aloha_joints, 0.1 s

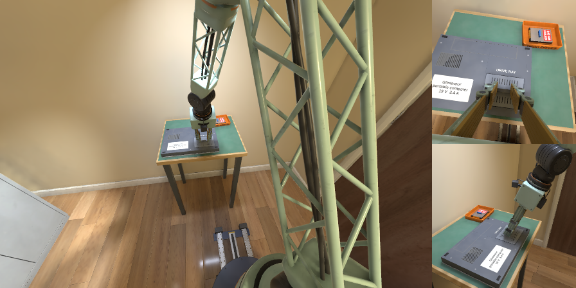R joints -17 28 123 -35 11 50, 741 176 65, 36 0 -93, 0 -100 0, 38. Torso joints 42. Camera 62 198 628, 73 -10 -67, -14 -99 0
[-0.292, 0.495, 2.141, -0.609, 0.184, 0.871, 0.22, 0.042]

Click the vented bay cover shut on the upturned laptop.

[-0.291, 0.507, 2.145, -0.652, 0.170, 0.916, 0.17, 0.041]
